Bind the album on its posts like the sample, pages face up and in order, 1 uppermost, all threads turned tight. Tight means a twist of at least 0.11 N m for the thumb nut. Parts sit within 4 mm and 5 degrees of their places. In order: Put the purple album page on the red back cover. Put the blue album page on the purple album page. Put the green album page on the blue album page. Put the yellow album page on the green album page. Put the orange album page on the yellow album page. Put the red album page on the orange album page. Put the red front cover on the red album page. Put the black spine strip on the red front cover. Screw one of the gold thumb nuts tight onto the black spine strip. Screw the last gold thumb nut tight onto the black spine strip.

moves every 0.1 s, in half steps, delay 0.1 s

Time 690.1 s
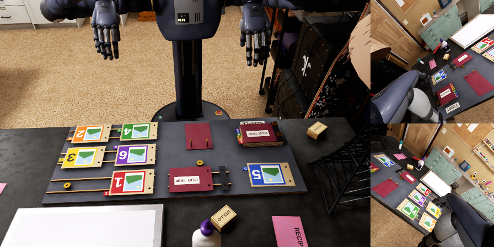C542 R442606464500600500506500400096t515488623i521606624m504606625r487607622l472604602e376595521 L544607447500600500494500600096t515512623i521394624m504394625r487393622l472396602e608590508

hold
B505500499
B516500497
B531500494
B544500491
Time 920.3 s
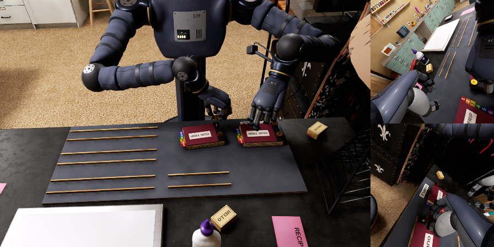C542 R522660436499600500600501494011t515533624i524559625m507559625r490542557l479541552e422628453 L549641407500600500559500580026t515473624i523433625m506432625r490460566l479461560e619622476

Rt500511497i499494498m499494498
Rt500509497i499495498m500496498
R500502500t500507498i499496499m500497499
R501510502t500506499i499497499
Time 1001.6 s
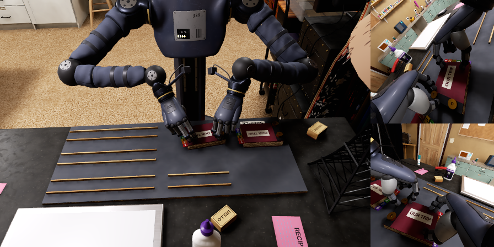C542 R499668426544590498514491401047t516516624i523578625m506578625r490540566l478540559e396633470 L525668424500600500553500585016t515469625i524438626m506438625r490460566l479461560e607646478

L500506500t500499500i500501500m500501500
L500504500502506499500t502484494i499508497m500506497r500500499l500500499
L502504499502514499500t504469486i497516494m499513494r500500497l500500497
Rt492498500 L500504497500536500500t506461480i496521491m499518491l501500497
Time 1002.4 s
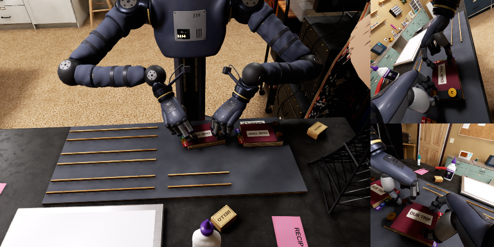C542 R499668426543590498514491401047t515516625i523578625m506578625r490540566l478540559e396633469 L526669424501600500589500546006t519463623i525440625m504443623r490460561l479460555e610642477

L497502497500566500500t499469484i495519492m501512494r500500497l500500498
L497500500501552502500t497471485m501510495l500500498
Rt493498499 L497500500501534502500t496472486i496519492m501509496r500499498l500499498
L497502500500518500500t495472487m501508496r500499498l500499498
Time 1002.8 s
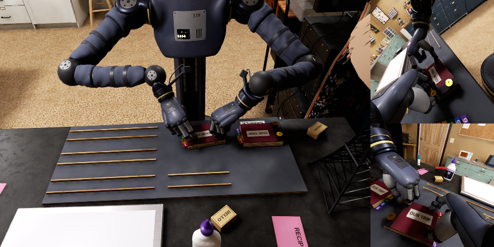C542 R499668426544590498514491401047t516516625i523578625m506578625r490540566l478540559e396633469 L526668424500600500599500512006t521463623i524439625m504444623r490460559l479460553e608640474

Lt494473487
Lt493474488i498518493m501507496r500499499l500499499
Ll500499499
Lt496481492i498514495m501505497
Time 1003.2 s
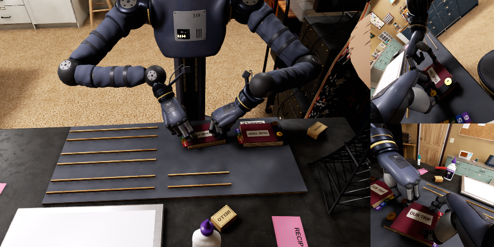C542 R500668426544590498514491401047t516516624i523578625m506578625r490540566l478540559e396633469 L525668424500600499600500507007t520463623i524439625m504444623r490459557l478459551e607640473

Rt493499500 L498502501502498499500t498493498i498504499m500502499
L498502501502490499500t501501500i499499500m499500500r500501500l500501501
L498502501502454499500t501502500i499498500m499499500
L500500500499416498500t500502500i499496500m500497500
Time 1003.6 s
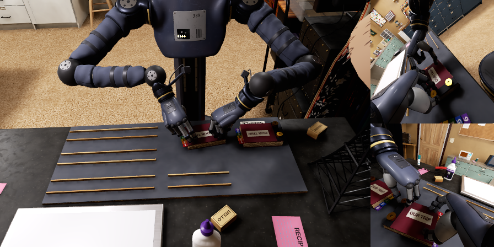C542 R499668426544590498514491401047t516516624i523578625m506578625r490540566l478540559e396633470 L525668424500600500597500522011t520466624i524438625m504443624r490460557l478459552e608640475

L500500500499400498500t500502500i499496500m500496500
Rt492500501 L499502498500398500500t500502500i499497500e495526512
L499502498498422501500i500499500
L499502498498452501500i500501500
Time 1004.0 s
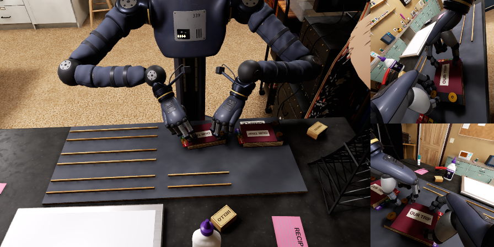C542 R499668426544590498514491401047t516516624i523578625m506578625r490540566l478540559e396633470 L525668424500600500565499576018t519469624i522434625m504439624r490460557l478459552e609643478

L500502497500478500500t502499499
hold
Rt493499499 L497502497500498500500t503498499i500501500
Rt493498499 Lt503497499
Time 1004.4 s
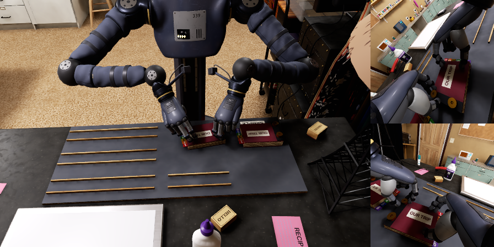C542 R499668426544590498514491401047t516517625i523578625m506578625r490540566l478540559e396633469 L525668424500600500553500585019t518471624i523435625m504439624r490460557l478459552e607645478

Lt504496499
Lt499501500i501502500m502499501r500500507l501502506
Lt497502501i501505500m503501502r500500509l501502508
L497502497
Li500505500m501498501
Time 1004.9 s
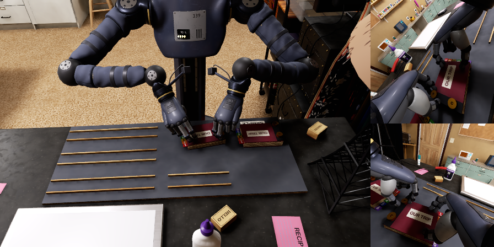C542 R499668426544590498514491401047t516516624i523578625m506578625r490540566l478540559e396633469 L525668424500600500553500585019t517472624i523437625m505439624r491460563l479461557e607646478

L499504498502502499500t500488497i499505498m500503498r499500500l500499500
L499504498502506499500t502472490i498513495m499511495r500500497l500500498
L500504497500512500500t505460480i497519491m499518491r500500497l501500497
L500502497500532500500i497519491m499517491r500500497l501500497
